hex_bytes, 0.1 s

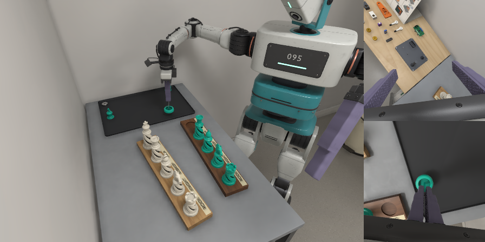R -78 594 945, -1 100 0, 1 0 100, 5. L 256 285 199, -42 82 -38, -91 -40 14, 128. Camera 1506, -1 62 79, 100 1 0

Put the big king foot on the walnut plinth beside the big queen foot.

7587437CB7FE7FE711FF48007FF800800800800000
